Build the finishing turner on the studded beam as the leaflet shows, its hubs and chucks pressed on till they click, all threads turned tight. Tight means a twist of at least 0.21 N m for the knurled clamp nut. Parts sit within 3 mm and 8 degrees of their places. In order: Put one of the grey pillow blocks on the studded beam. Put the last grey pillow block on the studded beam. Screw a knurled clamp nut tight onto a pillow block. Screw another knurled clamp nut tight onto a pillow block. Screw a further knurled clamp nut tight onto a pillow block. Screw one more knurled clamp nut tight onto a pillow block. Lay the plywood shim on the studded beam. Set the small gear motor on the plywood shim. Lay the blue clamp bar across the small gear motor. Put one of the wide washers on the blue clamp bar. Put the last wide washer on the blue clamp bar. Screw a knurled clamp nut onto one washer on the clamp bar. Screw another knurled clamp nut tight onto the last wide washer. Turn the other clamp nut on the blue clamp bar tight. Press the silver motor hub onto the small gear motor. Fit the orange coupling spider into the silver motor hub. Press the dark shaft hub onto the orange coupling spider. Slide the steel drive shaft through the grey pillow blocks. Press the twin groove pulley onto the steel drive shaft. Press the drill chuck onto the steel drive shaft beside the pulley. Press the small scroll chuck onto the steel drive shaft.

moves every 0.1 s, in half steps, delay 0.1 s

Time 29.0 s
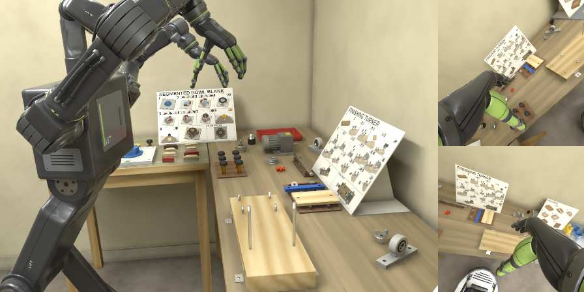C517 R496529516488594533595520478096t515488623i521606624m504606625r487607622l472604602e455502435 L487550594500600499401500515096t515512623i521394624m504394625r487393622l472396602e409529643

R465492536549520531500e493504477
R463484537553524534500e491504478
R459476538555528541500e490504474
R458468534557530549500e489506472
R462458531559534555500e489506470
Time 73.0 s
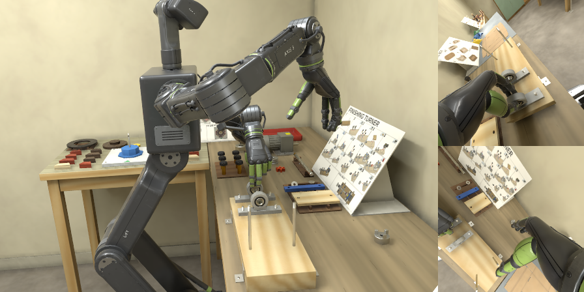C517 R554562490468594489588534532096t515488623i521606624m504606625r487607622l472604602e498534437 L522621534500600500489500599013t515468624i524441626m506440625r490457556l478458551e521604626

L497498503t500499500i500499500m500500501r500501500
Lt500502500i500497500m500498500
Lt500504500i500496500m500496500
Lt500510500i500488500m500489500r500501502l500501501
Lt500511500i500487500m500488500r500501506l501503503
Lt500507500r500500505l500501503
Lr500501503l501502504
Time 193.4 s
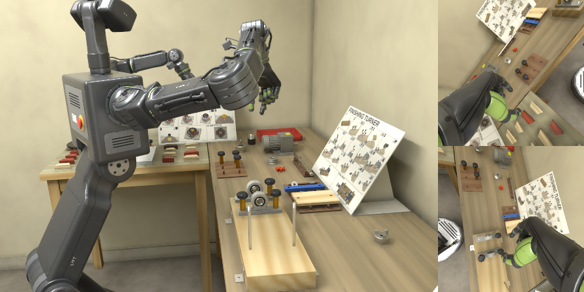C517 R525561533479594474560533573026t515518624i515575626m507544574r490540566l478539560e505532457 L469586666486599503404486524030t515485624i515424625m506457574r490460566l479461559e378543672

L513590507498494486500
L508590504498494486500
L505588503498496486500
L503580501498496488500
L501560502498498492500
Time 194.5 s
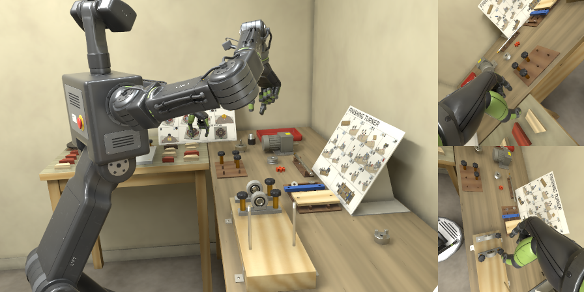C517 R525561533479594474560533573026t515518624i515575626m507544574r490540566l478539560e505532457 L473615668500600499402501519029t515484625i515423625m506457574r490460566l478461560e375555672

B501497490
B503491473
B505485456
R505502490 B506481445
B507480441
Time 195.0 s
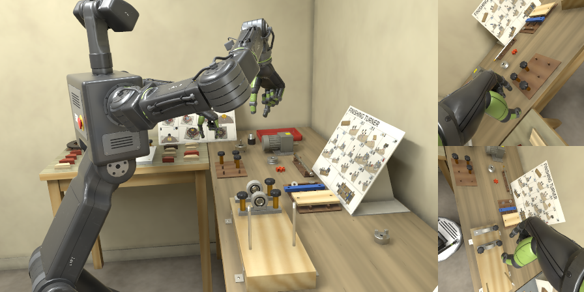C517 R526561519477594476567533567026t515518624i515575626m507544574r490540566l478539560e501532447 L488616658501600498404501528029t515484625i515423625m506457574r490460566l478461560e388555671

B506481444
B505484454
B503490469
hold
hold
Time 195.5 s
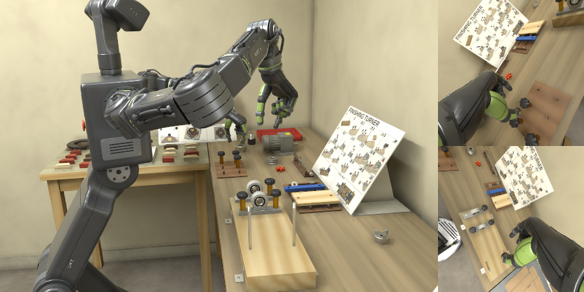C517 R528562491473594481577533555026t515518624i515575626m507544574r490540566l478539560e488532424 L513615636500600499410500544029t515484625i515423625m506457574r490460566l478461560e420555665

hold
hold
hold
hold
hold
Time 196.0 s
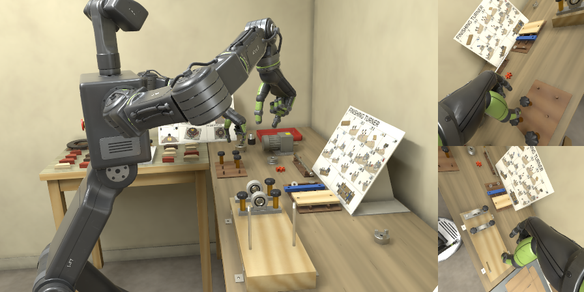C517 R528561493473594480577533555026t515518624i515575626m507544574r490540566l478539560e489532424 L513615637500600499410501543029t515484625i515423625m506457574r490460566l478461560e419555666

hold
hold
hold
hold
L499502498
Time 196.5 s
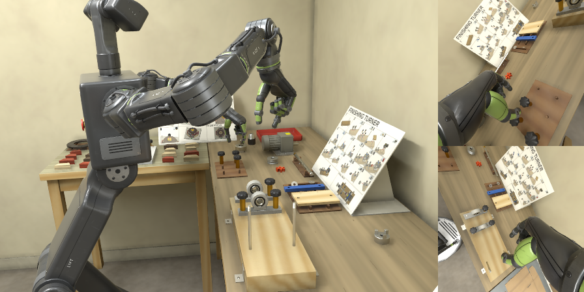C517 R528561493473594480577533555026t515518624i515575626m507544574r490540566l478539560e489532424 L513615637500600499410501543029t515484625i515423625m506457574r490460566l478461560e419555666

L499510498
L499520498
L499532498
L499540498
L500532500
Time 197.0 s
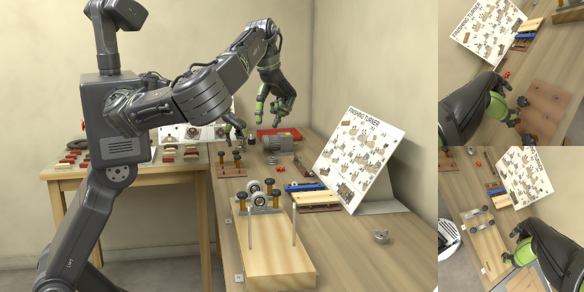C517 R528561493473594480577533555026t515518624i515575626m507544574r490540566l478539560e489532424 L513623637500600499410500543029t515484625i515423625m506457574r490460566l478461560e421558665

L500518500
L497506499
L497500499
hold
hold
L497504499
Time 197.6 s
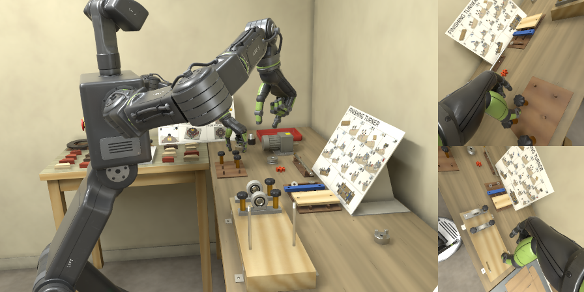C517 R528561493473594480577533555026t515518624i515575626m507544574r490540566l478539560e489532424 L513625637500600499410501543029t515484625i515423625m506457574r490460566l478461560e421559665

L498510501
L498516501
L499520498
L499522498
L497520499
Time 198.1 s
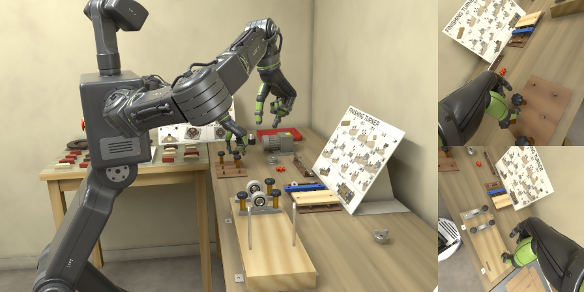C517 R528561493473594480577533555026t515518624i515575626m507544574r490540566l478539560e489532424 L513629637500600499410501543029t515484625i515423625m506457574r490460566l478461560e422560665

L497514499
L497508499
L497502499500502500500
hold
hold
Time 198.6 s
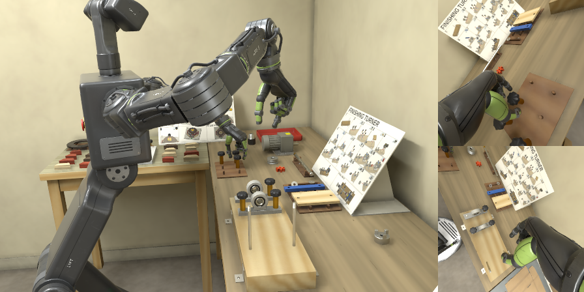C517 R528561493473594480577533555026t515518624i515575626m507544574r490540566l478539560e489532424 L513633637500600499410500544029t515484625i515423625m506457574r490460566l478461560e422562664

Lt500494500i500506500
Lt500488500i500512500
Lt500488500i500512500
Lt500489500i501511500
Lt500498499i500504499
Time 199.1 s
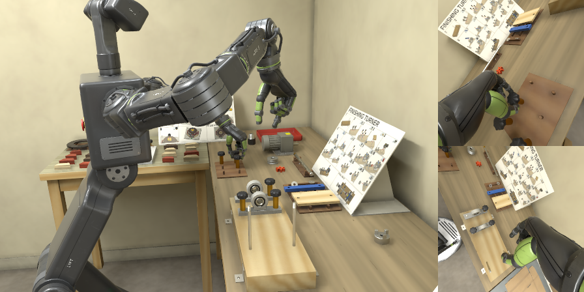C517 R528561493473594480577533555026t515518624i515575626m507544574r490540566l478539560e489532424 L513633637500600499410501544015t515474625i515432626m506457574r490460566l478461560e423562664

Lt500494498i501508498m500500497r500500497l500500498
L498498501t501491497i501510497l501500497
L498492501i501508497m500500497r500500497
L497482499t501489497i501511497m500500497r500500497l501499497
L499468498m500500497r500500497
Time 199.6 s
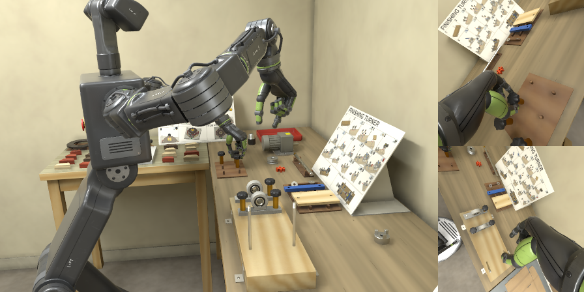C517 R528561493473594480577533555026t515518624i515575626m507544574r490540566l478539560e489532424 L513632637500600499410500544014t515474624i515434625m506456571r490460563l479461557e422562664

L499454496m500500497r500500497l500500498
L497442484t501489498m500500497r500500497l500500498e495476504
L496438468e499474503
L498442446m500500497r500499497l500499498e506478500
L496448428e518482497
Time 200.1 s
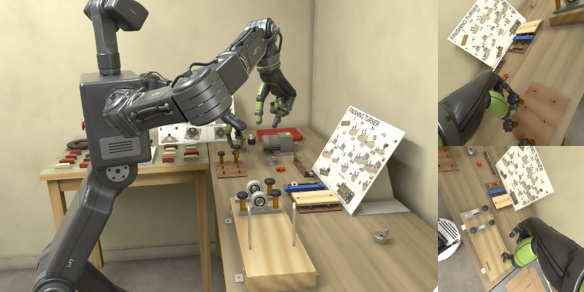C517 R527561493473594480577533555026t515518624i515575626m507544574r490540566l478539560e489532424 L513617630500600499410501544014t515473624i515434625m506456566r490459558l479460553e421556665

L496458413e526482496
L496466407m500499498r499499499l500499499
L493474404
L495474403
L493484404r500499499l500500499
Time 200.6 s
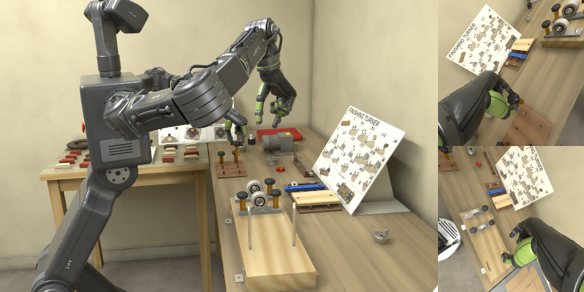C517 R528561492473594480577533555026t515518624i515575626m507544574r490540566l478539560e489533425 L512609607500600499410500544014t515473624i515434625m506455563r490458557l478458552e428553664

L495486403
L494488401
L492492402
L493494404
Re503500501 L495496403e572498450
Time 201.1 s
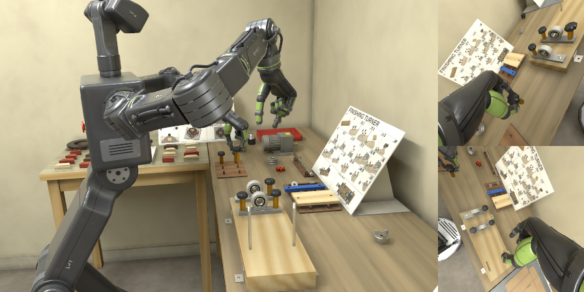C517 R528561492473594480577533555026t515518624i515575626m507544574r490540566l478539560e489533425 L510607578499600499410500544014t515473624i515434625m506455563r490457556l478458551e448553654

L495498403
L493502404
L493506404
L494506408
L495512409e556510426
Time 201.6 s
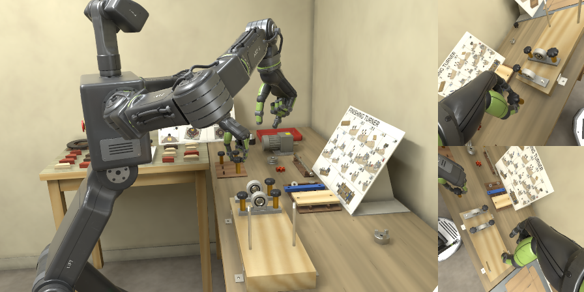C517 R528561492473594480577533555026t515518624i515575626m507544574r490540566l478539560e489533424 L510608554499600500410499544014t515473624i515434625m506455563r490457556l478458551e464554640

L494516414e549512424
L494520427e538518434
L493526445e526522448
L495520470
L496512487
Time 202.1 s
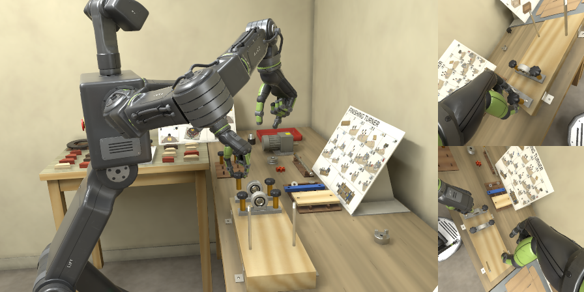C517 R528562492473594481577533555026t515518624i515575626m507544574r490540566l478539560e489532424 L509614534499600500410499544014t515473624i515434625m506455563r490457556l478458551e476559621

L497504497
hold
hold
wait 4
L497498503
hold
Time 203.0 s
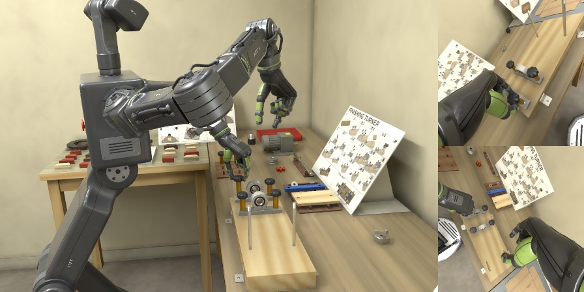C517 R528561492473594481577533555026t515518624i515575626m507544574r490540566l478539560e489532424 L509615533499600500410499544014t515473624i515434625m506455563r490457556l478458551e477560620

hold
hold
L498498501
L500502500503500501500
L500506500
L498508501
